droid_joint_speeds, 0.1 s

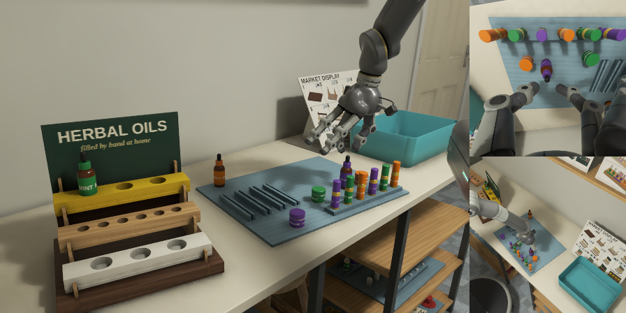R joints 78 34 20 117 -18 27 -108, 337 -438 140, 16 -7 -98, 65 76 5, 31, tips 0 -28 176, 30 125 157, 0 26 178, -30 124 157. Torso joints 818. Base. Camera 297 629 475, 32 -89 -34, -94 -34 0

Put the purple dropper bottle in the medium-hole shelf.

[-0.07, 0.17, -0.09, -0.01, -0.01, -0.20, 0.09, 0.80, 0.000, 0.000, 0.000, 0.000, 0.000, 0.000, 0.000, 0.000, 0.000, 0.000, 0.000, 0.000, 0.000, 0.000, 0.000, 0.00]
